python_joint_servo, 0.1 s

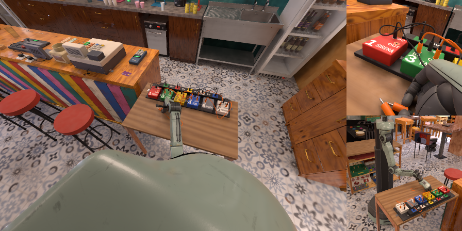R joints -40 13 95 12 -66 20, 489 458 -1, -19 36 -91, 88 48 0, 0, tips 22 41 128, 25 67 130, 8 52 81, -13 49 72. Torso joints 625. Base. Head 38 57. Camera 86 43 772, 44 34 -83, 61 -79 0
arm.servo_j([-0.707, 0.228, 1.655, 0.209, -1.159, 0.342])
arm.gripper.move(0.000)
arm.move_thumb(0.022, 0.041, 0.128)
arm.move_index(0.025, 0.067, 0.130)
arm.move_middle(0.008, 0.052, 0.081)
arm.move_ring(-0.013, 0.049, 0.072)
torso.move(0.625)
base.move(0.000, 0.000, 0.000)
head.move(0.655, 0.988)

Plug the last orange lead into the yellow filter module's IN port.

arm.servo_j([-0.707, 0.229, 1.654, 0.210, -1.159, 0.341])
arm.move_thumb(0.023, 0.044, 0.128)
arm.move_index(0.026, 0.063, 0.129)
arm.move_middle(0.008, 0.053, 0.079)
arm.move_ring(-0.013, 0.049, 0.071)
head.move(0.653, 0.988)
